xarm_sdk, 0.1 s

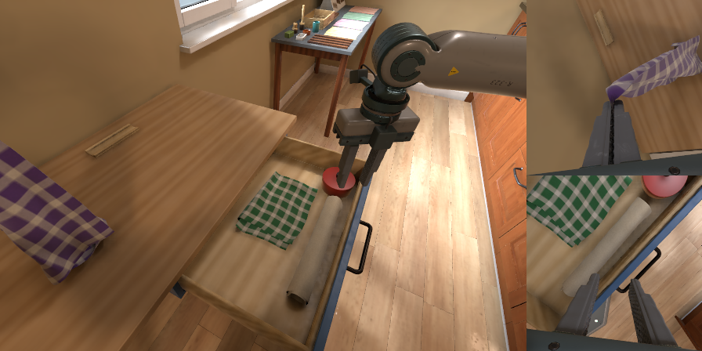R 476 -238 988, 0 0 -100, 1 -100 0, 41. L 411 394 1372, 48 30 -82, -65 -51 -57, 2. Base. Head -6 46. Camera 134 -8 1378, 69 -7 -72, -10 -100 0
right.set_servo_cartesian([476.2, -238.5, 988.2, -180.0, 0.0, 0.3])
right.set_gripper_position(272)
left.set_servo_cartesian([411.0, 393.9, 1371.6, -145.3, -3.0, -53.7])
left.set_gripper_position(13)
base.move(0.0, 0.0, 0.0)
head.move(-5.7, 45.9)

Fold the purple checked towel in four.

right.set_servo_cartesian([476.1, -238.7, 988.2, -179.9, 0.0, 0.3])
left.set_servo_cartesian([411.0, 393.9, 1371.8, -145.3, -3.1, -53.7])
left.set_gripper_position(0)
head.move(-5.7, 45.8)
